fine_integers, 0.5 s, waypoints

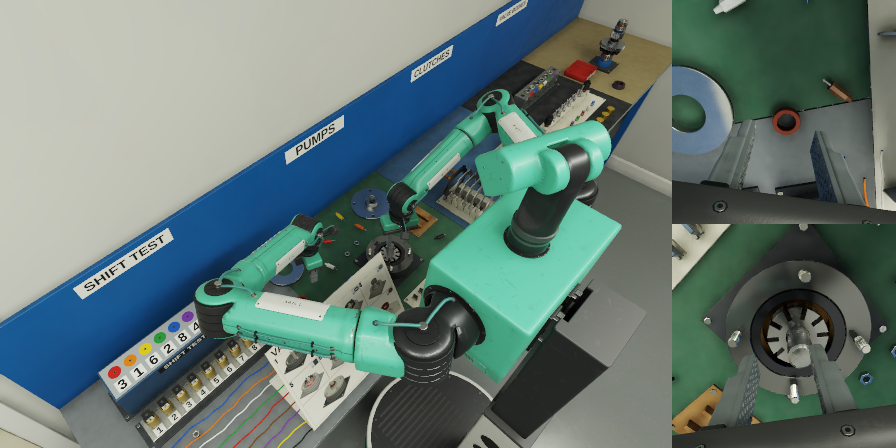R 447 -151 127, 0 0 -100, 50 87 0, 41. L 546 134 140, 0 0 -100, -94 34 0, 45. Base. Camera -68 572 1273, 48 -42 -77, -69 -73 -2
44744,-15143,12699,-8107,-30351,-42,4130,54595,13403,14007,-18020,25703,-1,4539,0,0,0

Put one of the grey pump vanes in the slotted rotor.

31169,-22491,7207,810,-31416,-39,1610,54573,13306,14021,-18018,25696,3,4539,4,-21,-3
